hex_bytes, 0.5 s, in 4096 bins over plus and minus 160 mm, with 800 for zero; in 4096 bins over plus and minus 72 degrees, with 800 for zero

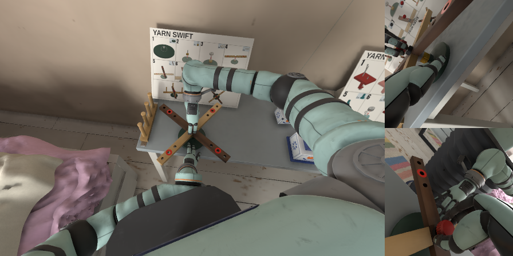R 24 578 334, 0 100 1, -9 1 -100, 23, tips 13 22 104, 19 57 105, 3 58 105. L 6 672 206, -14 99 5, -12 4 -99, 25, tips 47 -87 63, 23 -121 81, 3 -129 86. Base. Camera 671, 3 87 49, 100 -4 0

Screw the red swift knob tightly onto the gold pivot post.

80381480C802809E9FE797FC80F8008037F2805800800800800800800800800800E08800800800800800800800800800800800800
